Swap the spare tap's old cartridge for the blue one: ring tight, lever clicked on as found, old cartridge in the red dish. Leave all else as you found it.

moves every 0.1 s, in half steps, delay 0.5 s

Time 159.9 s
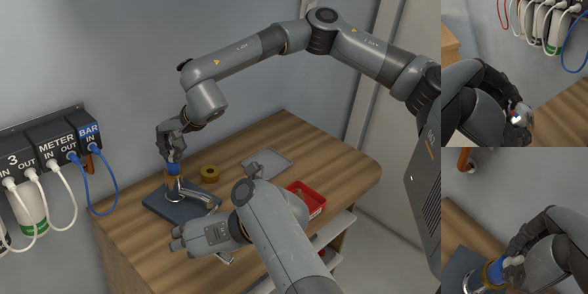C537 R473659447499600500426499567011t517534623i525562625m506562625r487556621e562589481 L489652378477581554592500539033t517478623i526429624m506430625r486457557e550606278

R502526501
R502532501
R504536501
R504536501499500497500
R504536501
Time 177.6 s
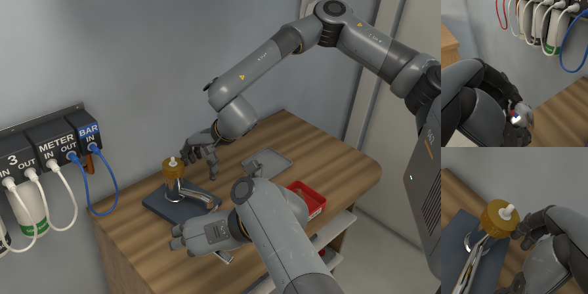C537 R491667444500600500428500569068t517506623i528591624m506589624r484588621e568586487 L489652379477581554592500539033t517478623i526429624m506430625r486457557e550606278

R443506487i500499500m500510501
R441508505498500499500i500497499 L498500506
R448508529i500498500m500499500r499509500
R457508551i500499500r499512499
R480508569r499515499 L500500506
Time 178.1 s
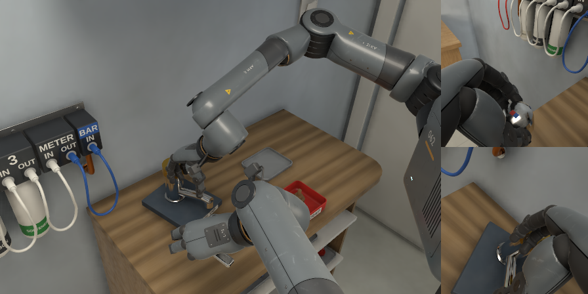C537 R482666428500600501426499567064t517506623i527590625m506583624r484585621e558588475 L489652377477581554592500540033t517478623i526429624m506430625r486457557e550606277

R504508580m500499500r498516499
R531508583r499513500 L505496510498502499500
R545500560
R544498543r500497501
R540498526m500495500r501493501 L499500489500498500500
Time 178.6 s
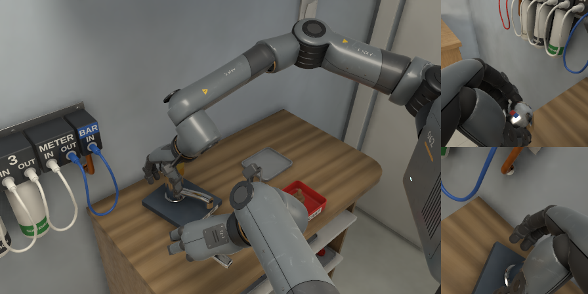C537 R469666429500600500425500566065t517506623i527588625m506589625r485579620e554592469 L488653377477581554592500540033t517478623i526429624m506430625r486457557e550607278

R544500513500500500500i499494500m500498500r501493500 L500500487
R554500504i499492501
R556498485i499489501r500498500
R547498463i499487501
R525498445i499488500m500501500
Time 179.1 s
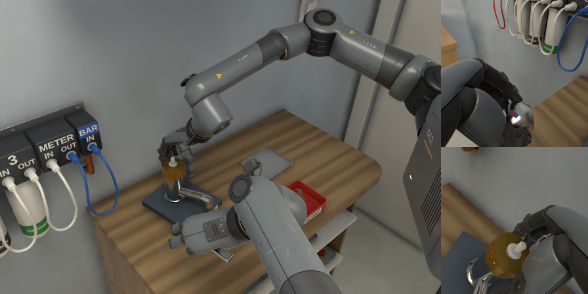C537 R476667447500600500426500568068t517506623i528592624m506589625r483595621e562590481 L489653380478581554592500538033t517478623i526429624m506430625r486457557e549607279

R505500436i499494500
R482500443i500499500
R466502450i500503500 L499500502
R458500456i500504500m500502500 L499500504
R450502460i500505500m500508500 L497502503
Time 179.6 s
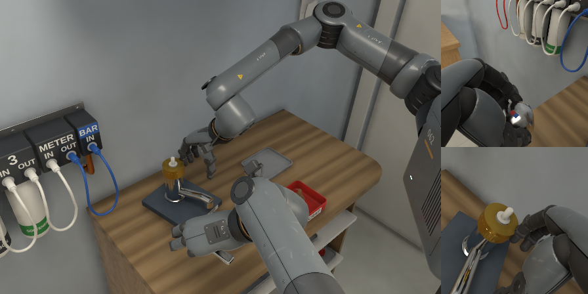C537 R490667446499600500427499568064t517506623i527585625m506587625r484588621e568587487 L489652379477581554592500539033t517478623i526429624m506430625r486457557e550606278

R443504470m500511500
R440504484m500512500 L497500503
R442506508m500505500
R445506530m500499500r499508500
R461506552m500497500r499512500
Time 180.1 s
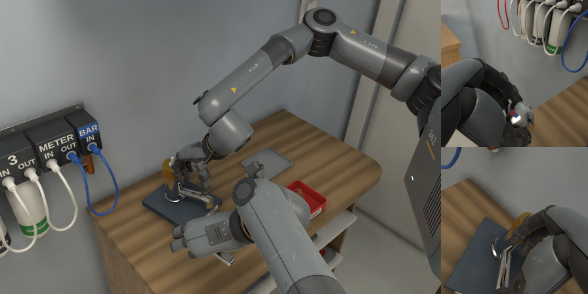C537 R485667430500600500427500568059t517506623i527584625m506579624r484588621e560589478 L490652378477581554592500539033t517478623i526429624m506430625r486457557e550606278

R480508571r499515500 L498500506
R506508580r498517500 L501500509
R533508581r499513500 L505496510499502502500
R548500563498490499500e542482557 L507494509
R544498549500472500500m500497500r500496501 L504496499
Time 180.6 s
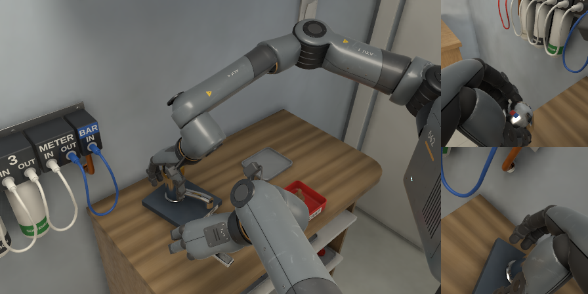C537 R471667428500600500425499567066t517506623i527587625m506590624r485578620e554592469 L489653377477581554592500540033t517478623i526429624m506430625r486457557e550606278

R538498536500464500500m500495500r501493500 L501500490500498500500
R533500535500464500500r501493500 L499500489
R502500526498462499500i499492501m500499500 L501498496
R469500510498462499500i499490501m500501500
R463500483500464500500i499491500
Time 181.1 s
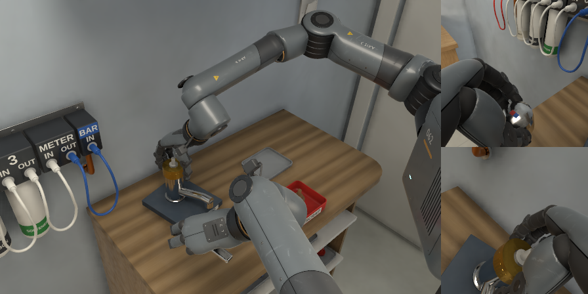C537 R474668445500600500423500564067t517506623i527588625m506591624r483596621e561591480 L489652380477581554592500538033t517478623i526429624m506430625r486457557e549606278

R476500464502468501500i500497500
R490498473499480502500i500502500
R500498494499492502500 L502498501
R502498505 L502498505
Ri500501500
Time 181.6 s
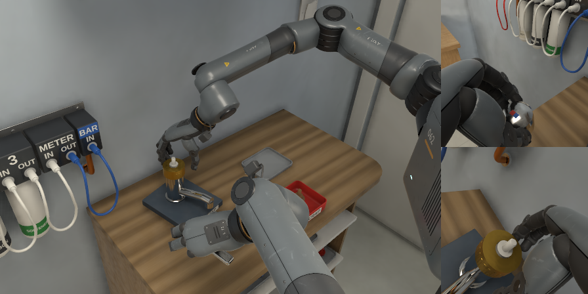C537 R475668452500600500405500530064t517506623i527586625m506587624r484588621e571591491 L489652378477581554592500539033t517478623i526429624m506430625r486457557e550606278

Rt500503500i500497500m500497500r500497500 L500500500
Rt500509500i499491500m500492500r501491500
Rt500513500i499488500m500488500r501488500
Rt500512500i499488500m500488500r501488500
Rt500506500i500496500m500499500r500495500
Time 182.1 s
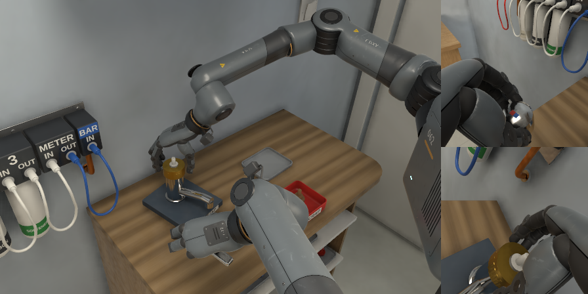C537 R473667447499600500402499518065t517506623i527587625m506588624r484588621e569592490 L489653378477581554592500539033t517478623i526429624m506430625r486457557e550606278

Rt502525495i499486497m500494498
Rt504543487i498477494m500489496r500501500
Rt505548483i498473493m500486496
R499500502500504500500t505548482i498470492m500483496
R499500502501516498500m500482496r500497500
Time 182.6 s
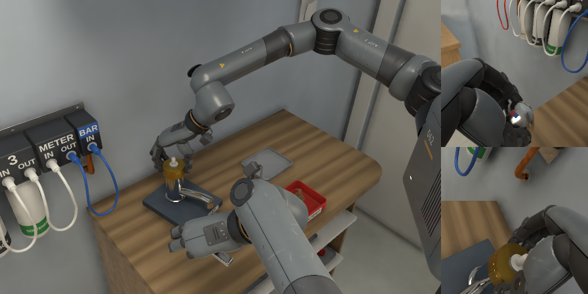C537 R473667447499600500402499518051t517512624i526579625m506580625r485575621e569592490 L489653378477581554592500539033t517478623i526429624m506430625r486457557e550606278

R499500504500530500500
R501500504500536500500
R501502504500538500500
R500502506501538498500
R502502507501538498500
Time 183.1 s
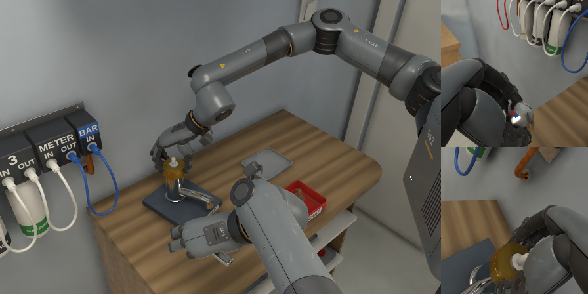C537 R473668447500600500402500520048t516516623i526579625m506581624r485575621e569592490 L489653378477581554592500539033t517478623i526429624m506430625r486457557e550606278

R502502505501540498500
R502502505501538498500t510547482m500481495
R504502508501530498500 L501498503
R504502508501522498500
R506502508501518498500
